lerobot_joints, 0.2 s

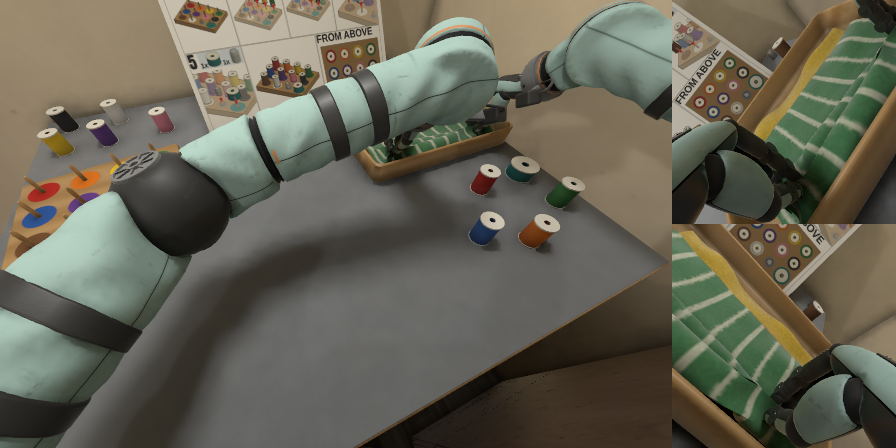R joints 104 71 -67 76 104 -65 29, 750 -271 30, 6 2 -100, 94 34 7, 0, tips 14 37 103, 18 49 106, 5 48 105. L joints 115 12 -59 60 78 -114 112, 683 -109 29, 6 1 -100, -98 -16 -7, 0, tips 13 -39 102, 18 -48 106, 3 -44 103. Torso joints 52. Base. Head 0 28. Camera 305 -2 314, 60 0 -80, 0 -100 0
{"right_j1.pos": 103.7, "right_j2.pos": 71.2, "right_j3.pos": -66.8, "right_j4.pos": 76.5, "right_j5.pos": 104.0, "right_j6.pos": -64.5, "right_j7.pos": 29.3, "right_grip.pos": 0, "right_thumb_x.pos": 14.2, "right_thumb_y.pos": 36.8, "right_thumb_z.pos": 102.6, "right_index_x.pos": 17.8, "right_index_y.pos": 48.8, "right_index_z.pos": 106.0, "right_middle_x.pos": 5.2, "right_middle_y.pos": 47.5, "right_middle_z.pos": 104.7, "left_j1.pos": 115.3, "left_j2.pos": 12.4, "left_j3.pos": -58.7, "left_j4.pos": 60.3, "left_j5.pos": 77.8, "left_j6.pos": -114.3, "left_j7.pos": 112.0, "left_grip.pos": 0, "left_thumb_x.pos": 13.3, "left_thumb_y.pos": -38.5, "left_thumb_z.pos": 102.2, "left_index_x.pos": 18.3, "left_index_y.pos": -47.7, "left_index_z.pos": 105.8, "left_middle_x.pos": 3.1, "left_middle_y.pos": -44.5, "left_middle_z.pos": 103.1, "t1.pos": 52.4, "forward.pos": 0.0, "left.pos": 0.0, "turn_left.pos": 0.0, "pan.pos": 0.0, "tilt.pos": 28.0}

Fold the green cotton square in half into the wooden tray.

{"right_j1.pos": 104.2, "right_j2.pos": 69.1, "right_j3.pos": -66.7, "right_j4.pos": 73.6, "right_j5.pos": 104.0, "right_j6.pos": -64.8, "right_j7.pos": 28.3, "right_grip.pos": 0, "right_thumb_x.pos": 18.5, "right_thumb_y.pos": 67.7, "right_thumb_z.pos": 82.9, "right_index_x.pos": 15.8, "right_index_y.pos": 20.7, "right_index_z.pos": 90.4, "right_middle_x.pos": 4.4, "right_middle_y.pos": 36.1, "right_middle_z.pos": 98.8, "left_j1.pos": 115.5, "left_j2.pos": 12.4, "left_j3.pos": -58.5, "left_j4.pos": 57.8, "left_j5.pos": 76.5, "left_j6.pos": -111.8, "left_j7.pos": 109.0, "left_grip.pos": 0, "left_thumb_x.pos": 18.4, "left_thumb_y.pos": -68.1, "left_thumb_z.pos": 83.0, "left_index_x.pos": 15.4, "left_index_y.pos": -20.5, "left_index_z.pos": 90.4, "left_middle_x.pos": 4.0, "left_middle_y.pos": -36.5, "left_middle_z.pos": 98.5, "t1.pos": 52.3, "forward.pos": 0.1, "left.pos": 0.0, "turn_left.pos": 0.0, "pan.pos": 0.0, "tilt.pos": 28.0}
